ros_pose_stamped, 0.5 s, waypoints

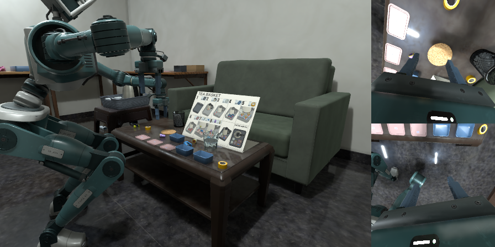R 359 -239 722, 1 0 -100, 63 -78 0, 70. L 511 157 511, 0 0 -100, 81 58 0, 68. Base. Camera 169 -1098 817, 36 89 -26, 93 -38 -1
right_pose: {position: {x: 0.3589, y: -0.2387, z: 0.7224}, orientation: {x: 0.942, y: 0.335, z: 0.003, w: 0.001}}
right_gripper: {position: 0.0699}
left_pose: {position: {x: 0.5111, y: 0.1575, z: 0.5111}, orientation: {x: -0.458, y: -0.889, z: 0.001, w: 0.001}}
left_gripper: {position: 0.0678}
base: {forward: 0.0000, left: 0.0000, turn_left: 0.000}

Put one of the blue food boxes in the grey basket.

right_pose: {position: {x: 0.3589, y: -0.2387, z: 0.7223}, orientation: {x: 0.942, y: 0.335, z: 0.003, w: 0.001}}
left_pose: {position: {x: 0.5109, y: 0.1578, z: 0.5112}, orientation: {x: -0.457, y: -0.889, z: 0.000, w: 0.001}}
base: {forward: 0.0210, left: -0.0629, turn_left: -0.154}
